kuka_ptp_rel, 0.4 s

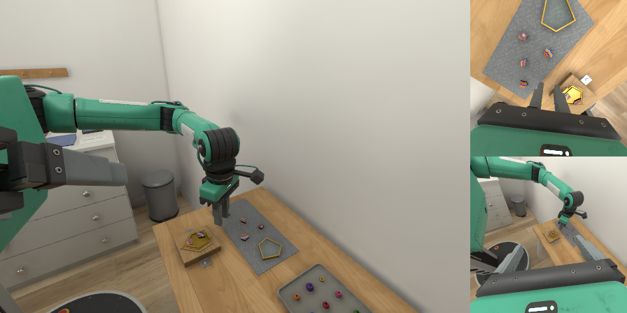R joints 35 62 14 138 -61 86 -21, 361 -249 337, 29 76 -58, 95 -15 27, 110. L joints 79 16 -82 94 -100 96 34, 556 -17 58, -1 0 -100, -68 -73 1, 22. Torso joints 543. Camera 484 -444 453, 22 87 -45, 97 -25 0

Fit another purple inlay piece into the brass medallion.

R: PTP_REL {A1 -0.02, A2 0.00, A3 0.08, A4 0.03, A5 0.04, A6 0.01, A7 0.03}
L: PTP_REL {A1 0.26, A2 0.27, A3 -0.30, A4 -9.52, A5 -0.78, A6 -2.19, A7 -10.79}
L: GRIP(19.0)
